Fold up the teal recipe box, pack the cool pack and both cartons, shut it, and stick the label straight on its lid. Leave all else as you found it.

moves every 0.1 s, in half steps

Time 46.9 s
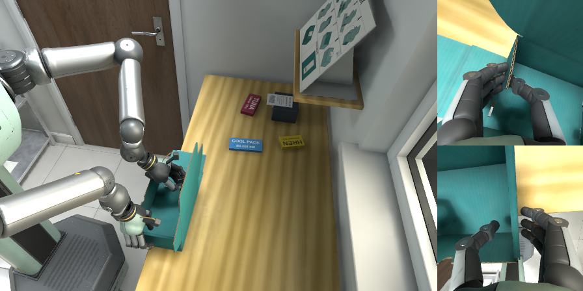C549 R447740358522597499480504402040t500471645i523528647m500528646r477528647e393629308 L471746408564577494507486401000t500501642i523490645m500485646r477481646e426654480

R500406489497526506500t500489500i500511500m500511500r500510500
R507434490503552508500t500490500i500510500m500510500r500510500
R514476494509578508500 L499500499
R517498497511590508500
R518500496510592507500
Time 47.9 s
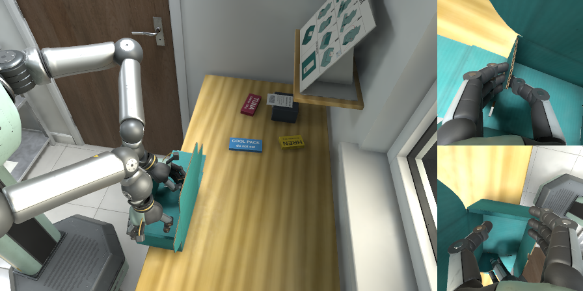C549 R454727356502600498400502500064t500458645i523540647m500540646r477540647e396632316 L471746408564577494507487401000t500501642i523490645m500485646r477481646e426654479

R504500496503538503500
R501500496501518501500
R499500499
R497502500
hold
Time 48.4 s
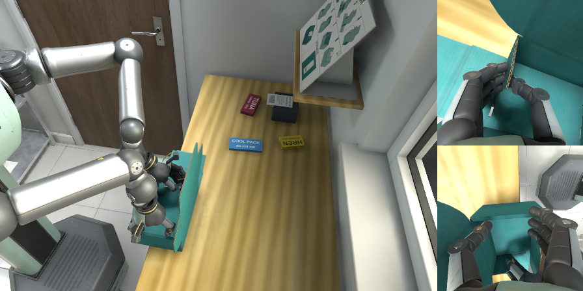C549 R455728355500600500402500518064t500458645i523540647m500540646r477540647e396634316 L471746408564577494507486401000t500501642i523490645m500485646r477481646e426654480

hold
hold
R497506497
R497516497
R497520497
R499518499
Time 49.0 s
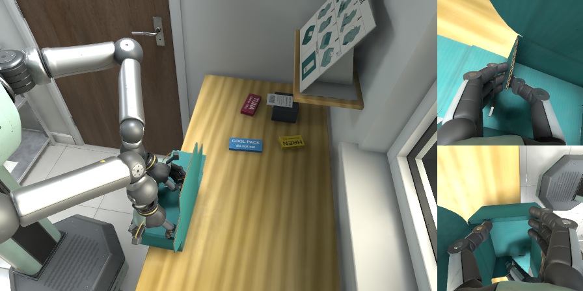C549 R455730355500600500402500518064t500458645i523540647m500540646r477540647e396635316 L471746408564577494507486401000t500501642i523490645m500485646r477481646e426654480

R499522499
R497528497
R497528497
Rt500498501m500499502
hold
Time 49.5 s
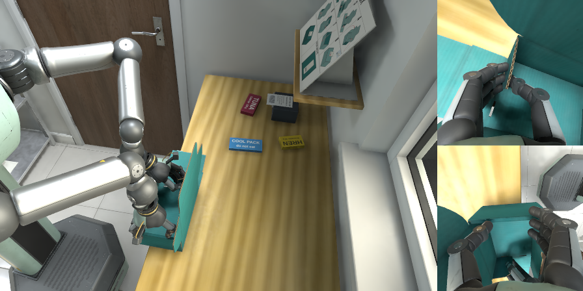C549 R456730355501600499402501518065t500459644i523540647m500542645r477540647e397636317 L470746408564576494507486401000t500501642i523490645m500485646r477481646e426654479

Rt500497501m500498503
Lt500485490i500507497m500509496r500507498
R496524496 Lt500495497i500503499m500503499r500502500
R496522496t500496502m500498503 Lt500501500i500499500m500499500r500499500
R497520497m500498503 L499500493501506504500
